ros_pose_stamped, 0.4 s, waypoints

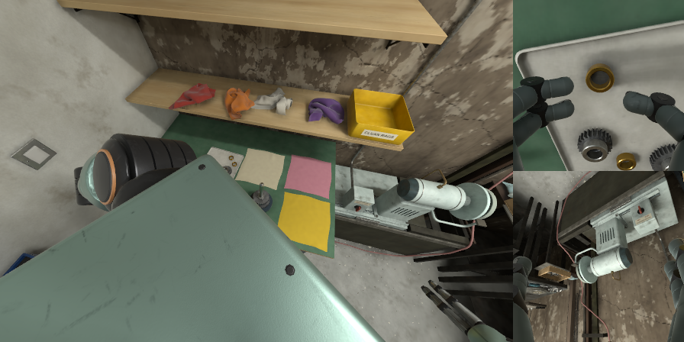R 418 -327 1162, 57 1 -82, 0 100 1, 126, tips 0 -75 146, 12 74 147, -12 74 147. L 130 517 823, 0 0 -100, -29 96 0, 42, tips 0 30 130, 12 -29 131, -12 -29 131. Base. Head 49 57. Camera 97 53 1689, 36 40 -84, 75 -66 0
right_pose: {position: {x: 0.4176, y: -0.3270, z: 1.1621}, orientation: {x: 0.000, y: 0.955, z: 0.005, w: 0.296}}
right_gripper: {position: 0.1261}
right_thumb: {thumb_x: 0.0000, thumb_y: -0.0749, thumb_z: 0.1456}
right_index: {index_x: 0.0115, index_y: 0.0737, index_z: 0.1467}
right_middle: {middle_x: -0.0115, middle_y: 0.0737, middle_z: 0.1467}
left_pose: {position: {x: 0.1298, y: 0.5171, z: 0.8229}, orientation: {x: -0.145, y: 0.989, z: 0.001, w: 0.000}}
left_gripper: {position: 0.0419}
left_thumb: {thumb_x: 0.0000, thumb_y: 0.0302, thumb_z: 0.1296}
left_index: {index_x: 0.0115, index_y: -0.0287, index_z: 0.1309}
left_middle: {middle_x: -0.0115, middle_y: -0.0290, middle_z: 0.1310}
base: {forward: 0.0000, left: 0.0000, turn_left: 0.000}
head: {pan: 0.848, tilt: 1.001}

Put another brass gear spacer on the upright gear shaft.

right_pose: {position: {x: 0.4175, y: -0.3274, z: 1.1620}, orientation: {x: 0.000, y: 0.955, z: 0.005, w: 0.296}}
right_index: {index_x: 0.0115, index_y: 0.0736, index_z: 0.1468}
right_middle: {middle_x: -0.0115, middle_y: 0.0736, middle_z: 0.1468}
left_pose: {position: {x: 0.1270, y: 0.5183, z: 0.7821}, orientation: {x: -0.154, y: 0.988, z: -0.002, w: 0.001}}
left_gripper: {position: 0.0422}
left_index: {index_x: 0.0115, index_y: -0.0295, index_z: 0.1308}
left_middle: {middle_x: -0.0115, middle_y: -0.0291, middle_z: 0.1309}
base: {forward: 0.0001, left: 0.0000, turn_left: 0.000}
head: {pan: 0.847, tilt: 1.001}
